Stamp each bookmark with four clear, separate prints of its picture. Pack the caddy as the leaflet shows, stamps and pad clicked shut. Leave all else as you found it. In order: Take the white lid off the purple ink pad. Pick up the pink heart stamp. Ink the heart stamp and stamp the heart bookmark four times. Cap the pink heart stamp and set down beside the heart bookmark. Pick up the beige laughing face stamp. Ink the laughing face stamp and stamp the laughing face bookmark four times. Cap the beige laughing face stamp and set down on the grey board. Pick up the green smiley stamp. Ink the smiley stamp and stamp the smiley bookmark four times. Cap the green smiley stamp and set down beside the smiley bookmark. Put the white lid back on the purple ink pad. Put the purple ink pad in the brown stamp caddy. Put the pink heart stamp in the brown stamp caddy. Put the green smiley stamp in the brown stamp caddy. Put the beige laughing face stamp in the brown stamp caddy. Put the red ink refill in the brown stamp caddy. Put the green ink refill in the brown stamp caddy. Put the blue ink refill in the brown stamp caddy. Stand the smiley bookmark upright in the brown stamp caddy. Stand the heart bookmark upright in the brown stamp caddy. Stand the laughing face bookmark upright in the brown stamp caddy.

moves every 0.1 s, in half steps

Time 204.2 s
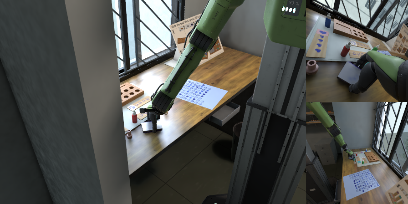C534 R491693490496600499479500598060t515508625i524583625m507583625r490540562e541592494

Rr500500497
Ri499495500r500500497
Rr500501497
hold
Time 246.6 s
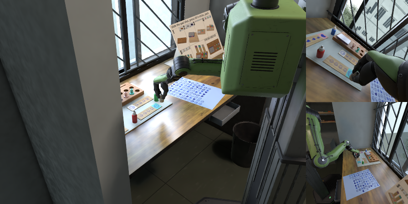C534 R502674520501600505427498569006t514535624i524555626m506555625r489543556e590633514

R426496583504532500500t503516495i498489496m500494497
R426496585503528501500t503517494i498488495
R429498586501528502500
R433498587500528504500
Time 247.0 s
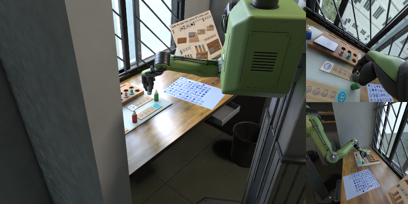C534 R485674539503600505446497584005t514535624i525555626m506555625r489543556e571636515

R437498585500524506500
R442498581500518506500
R455504565500510504500
R468512545
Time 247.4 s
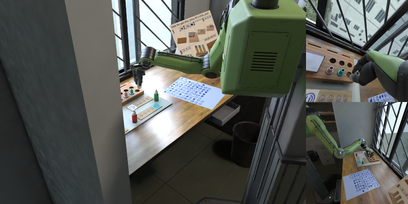C534 R472674554501600504458496591005t514535624i525555626m506555625r489543556e556634517

R484524526501498502500
R496528512501494502500
R501520504
hold
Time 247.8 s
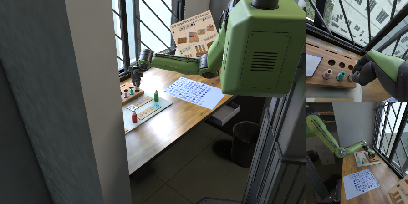C534 R470679557500600504456496590005t514535624i525555626m506555625r489543556e554634517

hold
hold
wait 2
R500500500
Rt504516494i496488495
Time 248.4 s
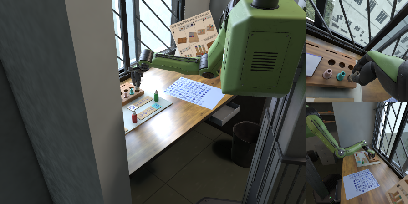C534 R470679557500600504456496590005t514535624i525555626m506555625r489543556e554634517

hold
hold
R500500500495512498500
R498500501488526496500
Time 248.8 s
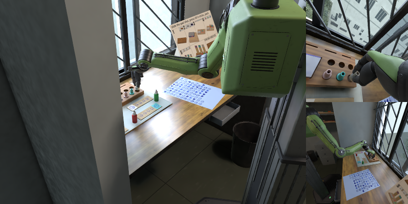C534 R470679557501600502461498592005t514535624i523555626m506555625r489543556e554634517

R498500501485534495500
R498500501485534495500
R501500502487534494500
R501500504487534494500m500495498
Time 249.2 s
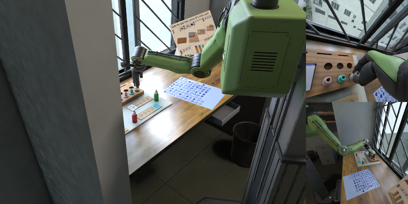C534 R470679557503600493482508598005t514535624i523555626m506555625r489543556e545632516

R500502504486534493500
R498504505486532491500
R498504505487528488500
R498504507487524490500
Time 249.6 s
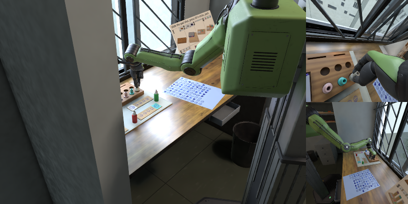C534 R470680558507598480507519598005t514535624i523555626m506555625r489543556e536629515

R500504504493514492500
R500504504497504499500
R501504502504492505500
R501502502510480509500
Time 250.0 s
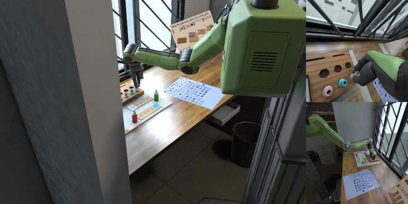C534 R469681559507598480508519598005t514535624i523555626m506555625r489543556e533627515

R502502499516468513500
R503502497522456517500
R504502494522452517500
R504502490520452513500
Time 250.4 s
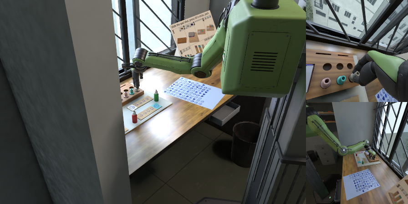C534 R470682558500600495476505597005t514535624i523555626m506555625r489543556e546633516

R503504490517462510500
R503508490511472506500
R500512494506484504500
R500512496
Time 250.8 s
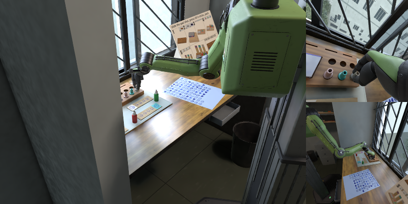C534 R470683557496600502459496591005t514535624i523555626m506555625r489543556e555634516

R499510498500498500500
Rt504516495i497486494m500496498
hold
hold
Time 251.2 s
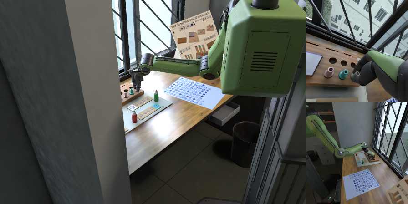C534 R470684557496600502459497591005t514535624i523555626m506555625r489543556e555635516

Rt503513496i499490496m500497499
Rt501504499i500496499m500499500
Rt500499500i500501500m500501500
Rt500498500i499502500m500502500
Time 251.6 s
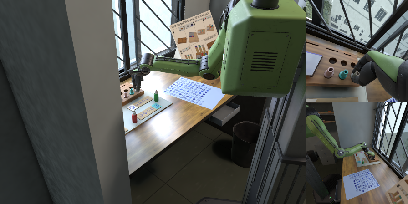C534 R470684557496600502459497591008t514533624i524556626m506556625r489543556e555635516

Rt500497500i500503500m500503500
Rt500496500i500504500m500505500
Rt501495500i500508500m500507500r500498504
Rt501498500i500506500r500499505
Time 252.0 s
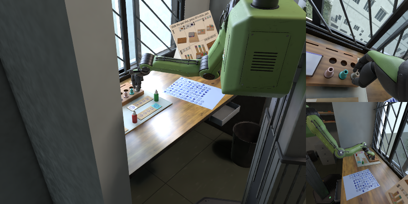C534 R470684557496600502459497591019t514528624i524563626m506562625r489542558e555635516

Rt501500500r501499505
Rr501499506
hold
Rr500499504
